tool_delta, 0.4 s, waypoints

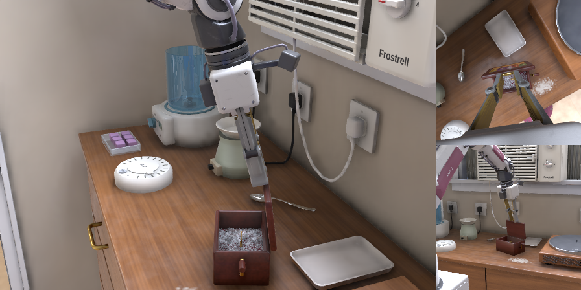R 62 350 714, 25 97 -1, -3 0 -100, 24. Camera 527, 0 40 92, 100 0 0

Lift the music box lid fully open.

R528501510500502500512
